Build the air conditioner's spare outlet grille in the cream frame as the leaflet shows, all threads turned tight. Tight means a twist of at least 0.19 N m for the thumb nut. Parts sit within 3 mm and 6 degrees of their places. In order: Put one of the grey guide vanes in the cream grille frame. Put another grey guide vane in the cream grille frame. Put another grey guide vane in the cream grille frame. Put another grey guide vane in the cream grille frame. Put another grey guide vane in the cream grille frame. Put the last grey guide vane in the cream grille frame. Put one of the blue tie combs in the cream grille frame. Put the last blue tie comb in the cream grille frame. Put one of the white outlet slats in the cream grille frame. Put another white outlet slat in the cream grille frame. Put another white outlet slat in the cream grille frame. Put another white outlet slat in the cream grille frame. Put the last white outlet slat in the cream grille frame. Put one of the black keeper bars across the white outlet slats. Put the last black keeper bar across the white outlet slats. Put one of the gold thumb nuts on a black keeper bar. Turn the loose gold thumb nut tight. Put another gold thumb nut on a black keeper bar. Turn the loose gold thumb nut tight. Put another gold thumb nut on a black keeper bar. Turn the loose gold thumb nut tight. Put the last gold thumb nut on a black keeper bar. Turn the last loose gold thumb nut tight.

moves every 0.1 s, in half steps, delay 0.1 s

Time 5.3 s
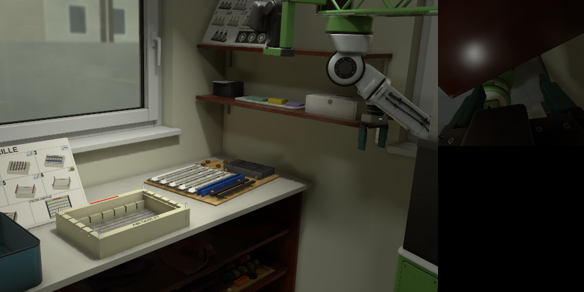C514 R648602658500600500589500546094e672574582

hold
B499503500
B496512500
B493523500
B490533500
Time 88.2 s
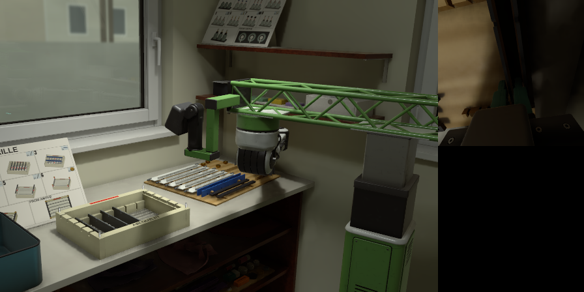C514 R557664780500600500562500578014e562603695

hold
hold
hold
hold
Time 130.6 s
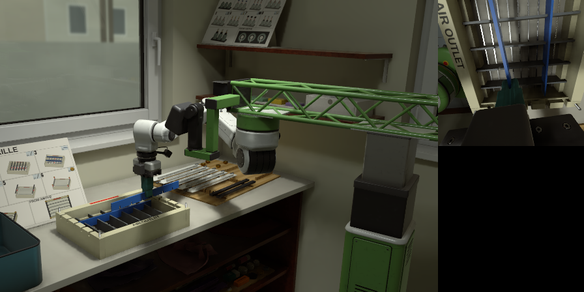C514 R438642620501600500422500563003e494576688

R460514415500494500500e416504449
R472520439500494500500
R483522466
R494514488
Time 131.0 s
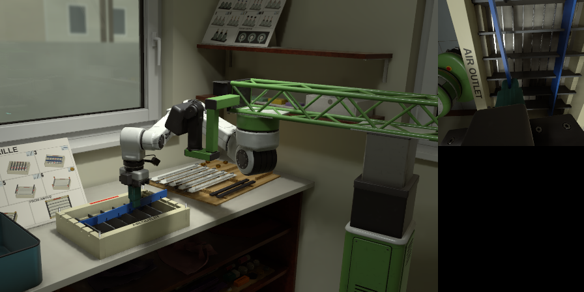C514 R431645605501600500420500560003e476576678

hold
hold
R500500500
hold
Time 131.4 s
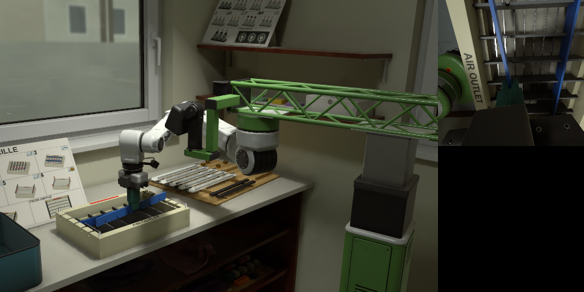C514 R431647604500600500420500560003e475578677

R500506500
R502514501500502503500
R500522500
R500524500
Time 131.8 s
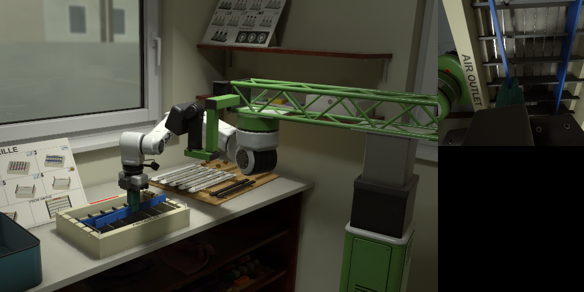C514 R431649604499600500420499560003e475579677

R500522500500504500500
R500518500500508500500
R500514500500514500500
R500510500500516500500
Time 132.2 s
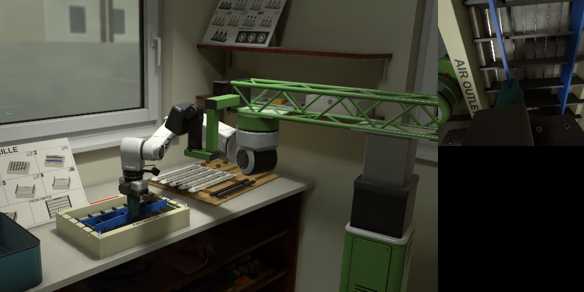C514 R430653604499600500422499563003e474582677

R500510500500514500500
R500512500500510500500e498500499
R500514500
R500514500500502500500
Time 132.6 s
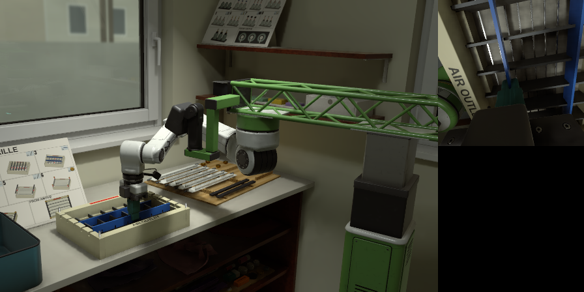C514 R430656604500600500429499570003e474583677

R501516498
R500518500
R502516501
R502514501
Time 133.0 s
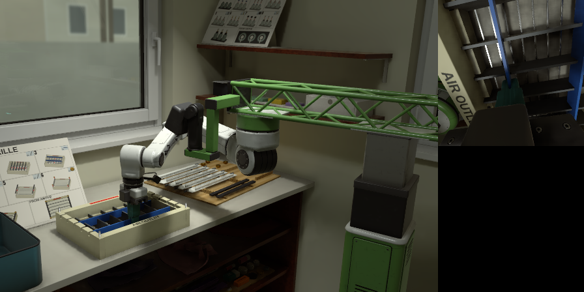C514 R430660604500600500429500571003e473585677

hold
R500502500
hold
hold
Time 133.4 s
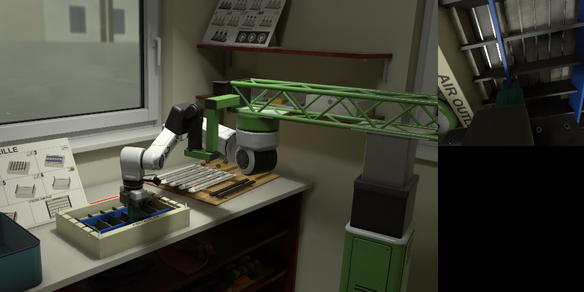C514 R431661604500600500429500571003e473586677

R500500500500500500511
hold
hold
hold
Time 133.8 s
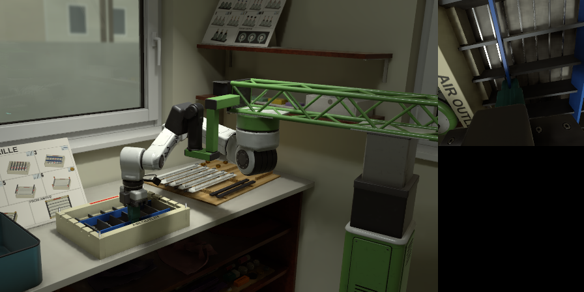C514 R431661604500600500429500571003e473586677

hold
hold
hold
hold
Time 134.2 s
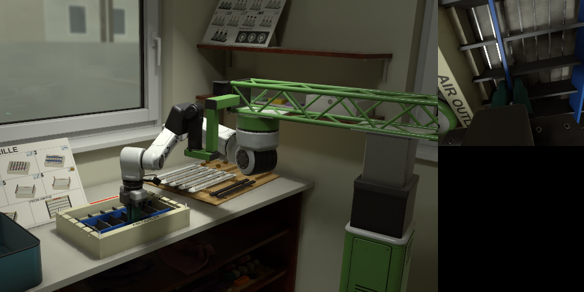C514 R431661604500600500429500571014e473586677

hold
hold
R500480500
R502458501
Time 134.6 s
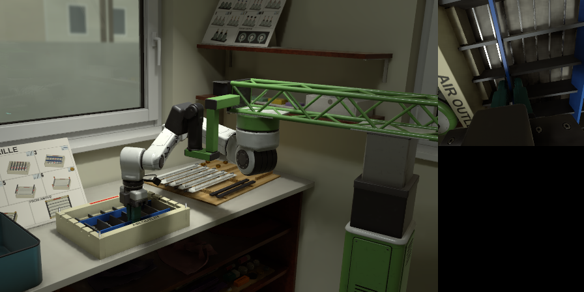C514 R431661604500600500429500571014e473586677

R507444513
R515440532e539458521
R528448561e567464541
R541460586500502500500e593476553
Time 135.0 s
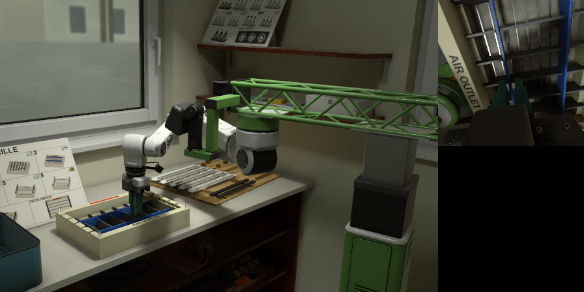C514 R433649609500600500429499571014e477580679

R549476600e608490557
R550488604500498500500e615492551
R550496604500496500500
R553500603500496500500
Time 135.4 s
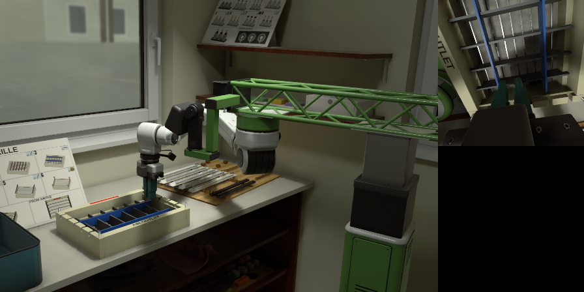C514 R443645630499600500429499571014e499576691

R554502602501496498500
R553506603501494498500e610510519
R554508602500494500500e614510511
R554510602500494500500e609514505
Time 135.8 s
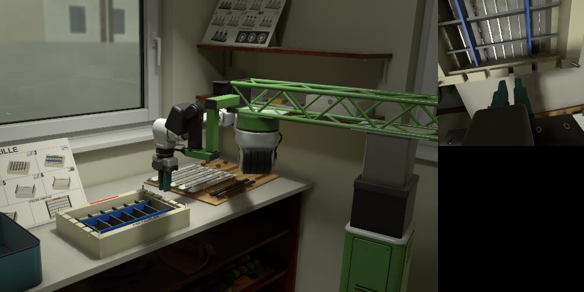C514 R454646652500600500426500568014e524579697

R554510602500492500500e599516497
R554510602501492498500
R556512600501494498500
R556512600500494500500
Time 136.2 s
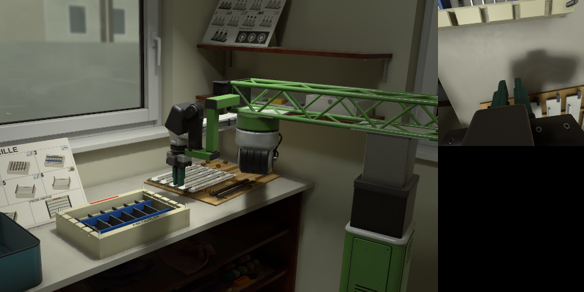C514 R465648673500600500423500564014e546582697

R556512600e575514483
R559512600503496500500e566508481
R560514598e559508480
R561516597
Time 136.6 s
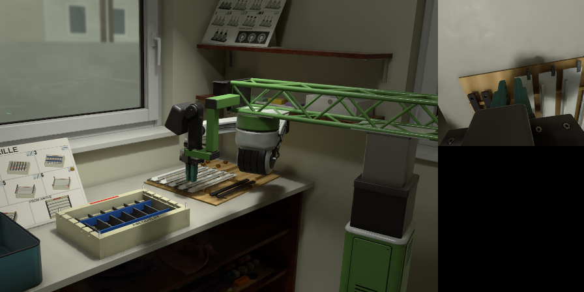C514 R477651695500600500421500561014e562586694

R559516590
R556516580500502500500
R544514563e523510490
R529512541e512504494
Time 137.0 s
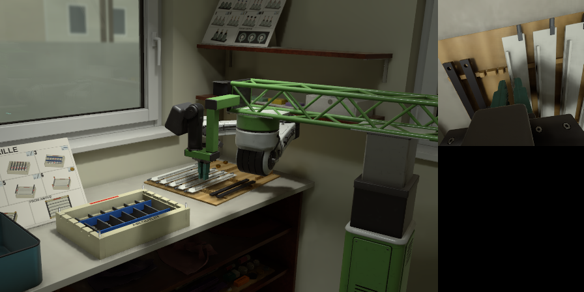C514 R490654713500600500421500562014e572590690

R514508518
hold
hold
hold
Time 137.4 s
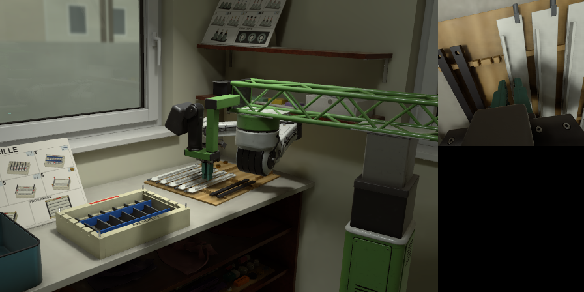C514 R492656717500600500421500562014e574591689

hold
R500516500
R500530500
R499536502500502500500
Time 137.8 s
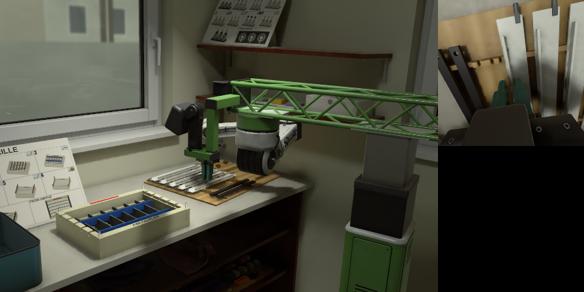C514 R492658717500600500421500562014e574591689

R500530500
R500518500501500498500
hold
hold
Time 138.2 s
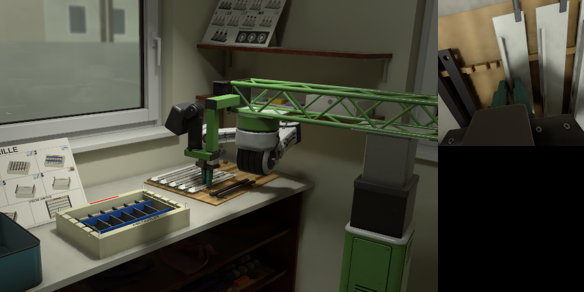C514 R492663717500600500422500562014e573595690

R502500501500500500486
hold
hold
hold
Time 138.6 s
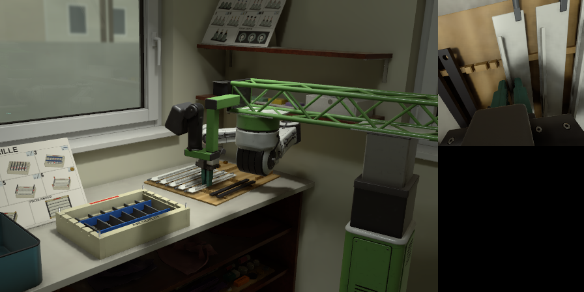C514 R492663717500600500422500562011e573595690

hold
hold
hold
hold
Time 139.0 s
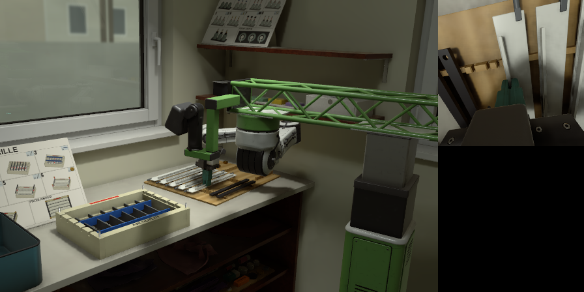C514 R492663717500600500422500562004e573595690

R500480497
R496460492
R487444472500502500500e496460499
R474442449498504499500e489454501
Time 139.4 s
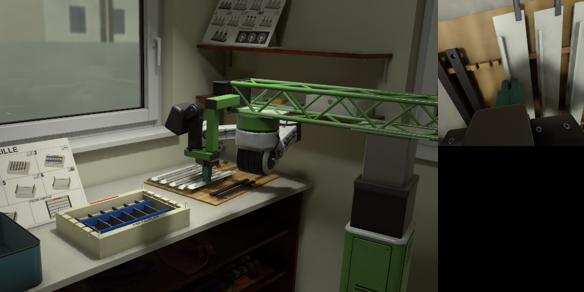C514 R492658716500600500422500563004e573593690

R463448427498506499500e481462505
R456460414498506499500e473470509
R452470406498506499500e464478513
R451476405496506499500e455480515
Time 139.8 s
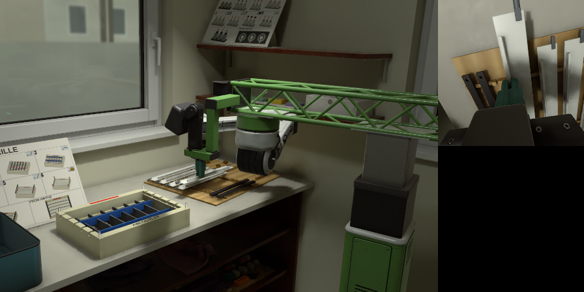C514 R484648700501600500425501566004e570585691

R451482405496506499500e446480516
R449486403e439476516
R446488404498504499500
R448488405498504499500
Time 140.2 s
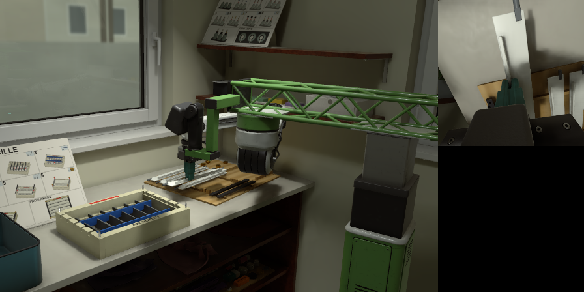C514 R473645679502600498427503568004e559580694

R449490403496504499500
R449490403496504499500e411482509
R448492405e405478504
R448492405498504499500e399482499
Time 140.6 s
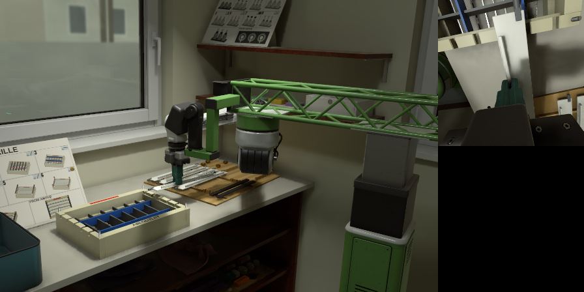C514 R463643662503600496429505571004e541577697

R448494405e394488492
R446494404497504500500e393488487
R449494403496502499500e394488480
R450494402497502498500e393488474
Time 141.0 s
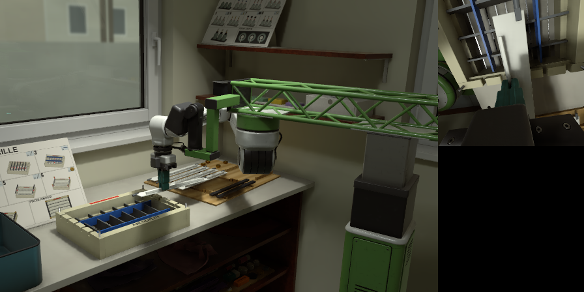C514 R451641639503600495431506573004e519574695

R452494403498502499500e394492467
R452496403e396496461
R453498401497500500500e399496453
R454498400e403496446
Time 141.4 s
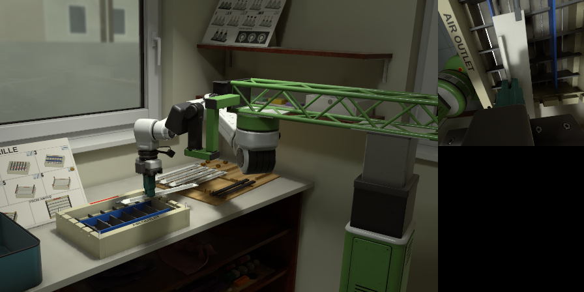C514 R441641618504600493432508573004e496572688

R458500398496498499500e406500441
R463502399497496500500e412504438
R466506404497496500500e420508439
R469512414497496500500e429510438
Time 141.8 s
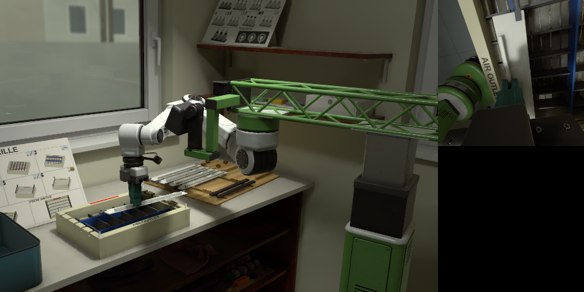C514 R433641599505600492431510572004e476571676

R478516437
R487516462500498500500
R495510483
R499504494
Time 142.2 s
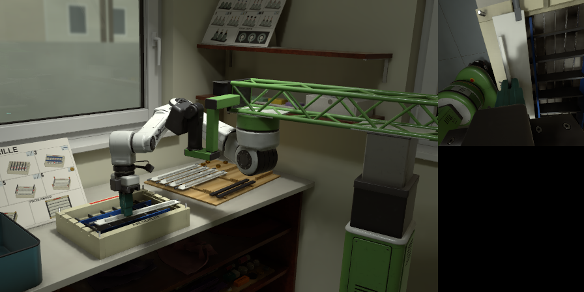C514 R428644585505599491430510570004e465574666

hold
hold
hold
hold
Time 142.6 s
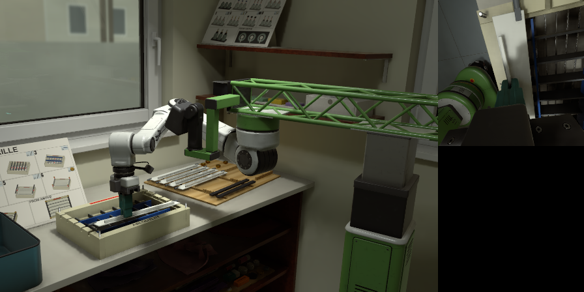C514 R428645584505599491430510570004e464574665

R502504501497500500500
R502510501
R503514502499500502500
R503512502
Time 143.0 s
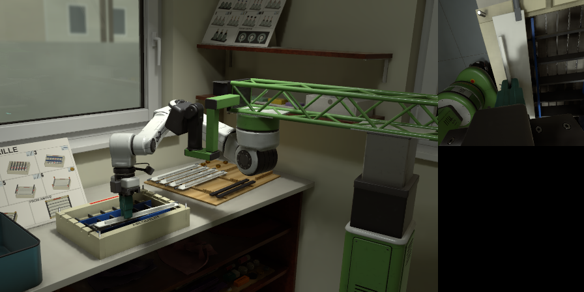C514 R428646585505599489430511570004e465575666

R503512502
R502510501
R502510501501500498500
R500510500502500497500
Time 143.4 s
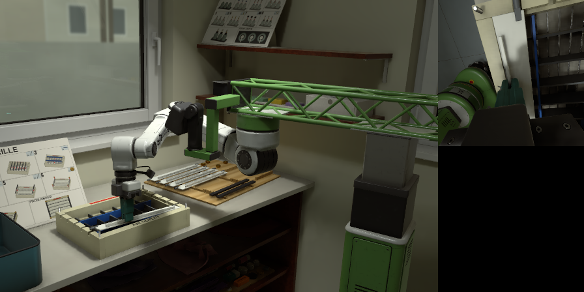C514 R429649585505599490429511570004e465577667

R500512500504500495500
R498512499505500497500
hold
hold
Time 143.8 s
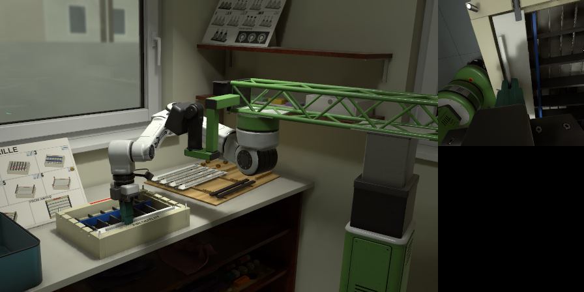C514 R429651585507599493430510570004e463578665

hold
R500500500500500500512
hold
hold
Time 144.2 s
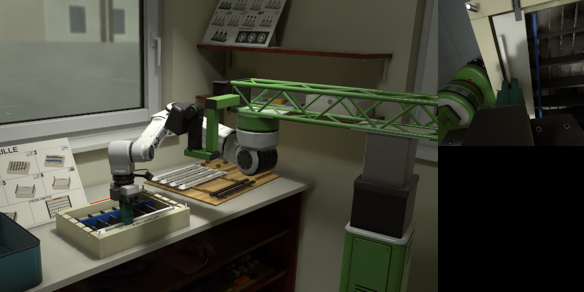C514 R429652585507599493430510570004e462578665

hold
hold
hold
hold
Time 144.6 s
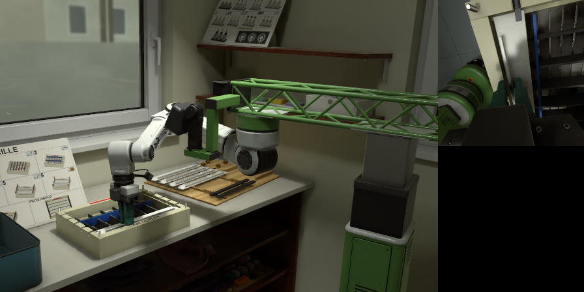C514 R429652585507599493430510570016e462578665

hold
R502480501
R504464508e512476504
R511454532500498500500e531468522
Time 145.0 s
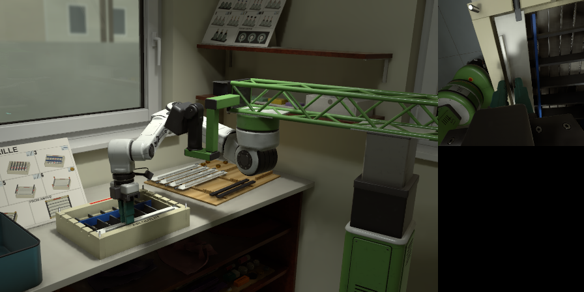C514 R429649585507599493430510570016e463577665

R518458558500496500500e550474543
R527470582499494502500e570484560
R533486597502494501500e582494570
R535496607502494501500e587500567
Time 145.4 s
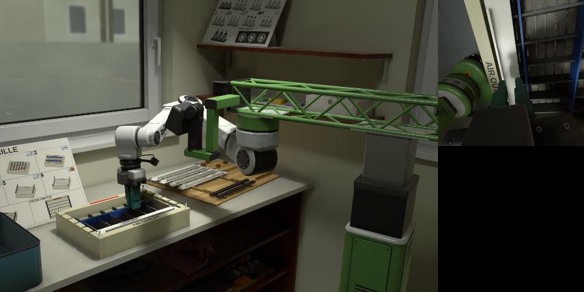C514 R433642599507600493427510568016e473572673

R538504607502494501500e594506565
R539506605502494501500e595506555
R540508604502496501500e598510550
R540508604502496501500e600512544
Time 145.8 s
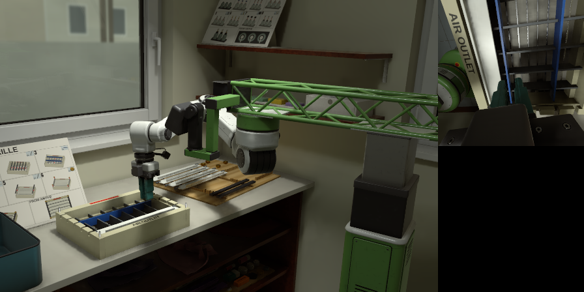C514 R441642621506600494425508565016e492573687

R542510605502496501500e599514536
R543510603502496501500e600514528
R543510603502496501500e601510521
R543510603503496502500
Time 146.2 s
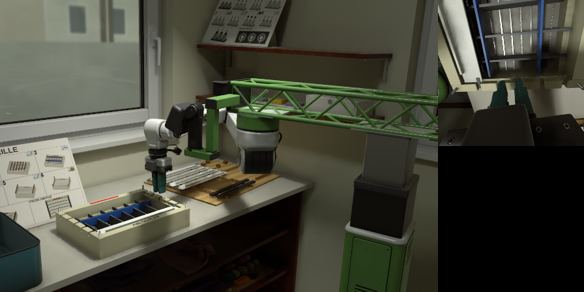C514 R450645643505600494423507563016e514576695

R543510603
R544510602503496500500
R544512602503496500500e581516501
R543512603e579510497
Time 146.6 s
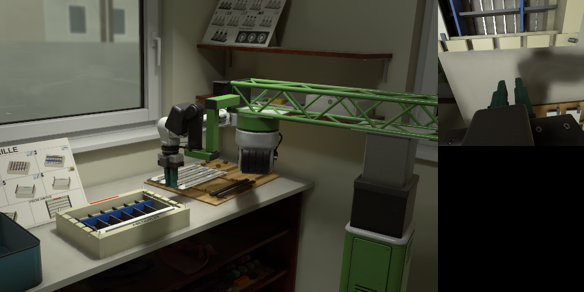C514 R459647665504600496421506561016e534580698

R543512603502498501500e576514494
R544512602503498502500e566514491
R544510602503498502500e561516490
R544510602e551514490
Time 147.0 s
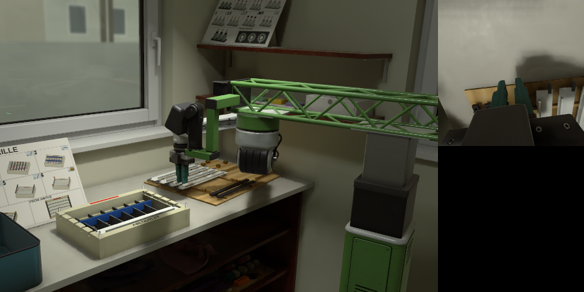C514 R467649684503600497420504560016e550583696

R544510602502498501500e544510489
R546510600
R546510603504502501500
R546510603
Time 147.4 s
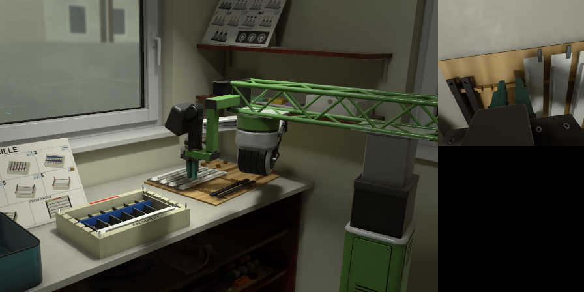C514 R477652708502600498419503559016e560586694

R547508599502504501500e519512495
R545510594502504501500e514506496
R541510586503504502500
R530510565503504500500
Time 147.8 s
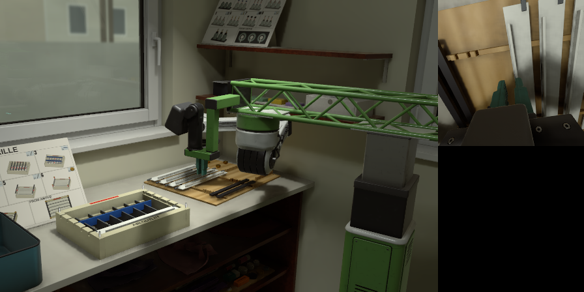C514 R486654727501600499421501561016e564589693

R519508543
R508506522
R505502507502500501500
hold
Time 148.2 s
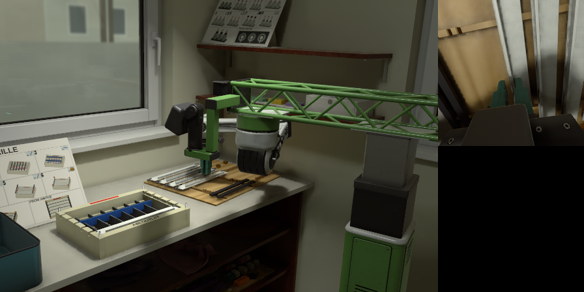C514 R491656737501600500422501562016e564591694

hold
hold
hold
R498518499
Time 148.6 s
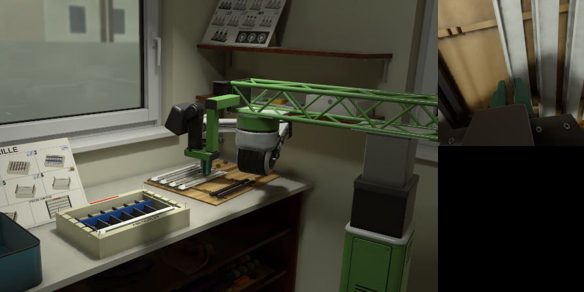C514 R491656737500600500422500562016e565591693

R497534500
R498540499e499518502
R500532500e499512502
R500518500
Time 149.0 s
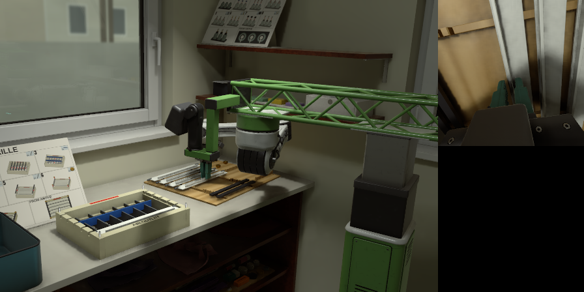C514 R491662737500600500422500562016e564594694

R500506500
hold
R500500500500500500484
hold
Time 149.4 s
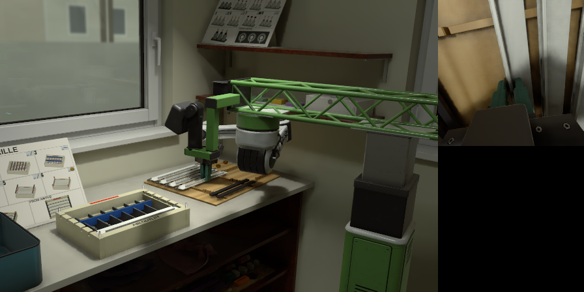C514 R491664737500600500422500562016e564595694

hold
hold
hold
hold
